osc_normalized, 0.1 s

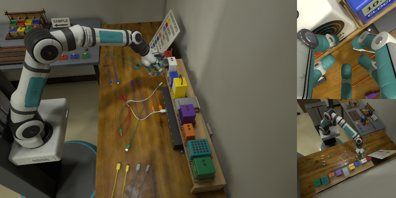R 692 312 140, 58 -3 -82, -82 3 -58, 40, tips 0 -31 147, 26 -8 146, 16 22 147, -16 21 147, -26 -8 147. Base. Camera 514 -504 906, 8 62 -78, 99 -12 1

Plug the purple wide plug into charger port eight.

[-0.012, 0.003, 0.001, 0.000, 0.000, 0.000, 0.52, 0.000, 0.000, 0.000, 0.000, 0.000, 0.000, 0.000, 0.000, 0.000, 0.000, 0.000, 0.000, 0.000, 0.000, 0.000, 0.000, 0.000, 0.000]
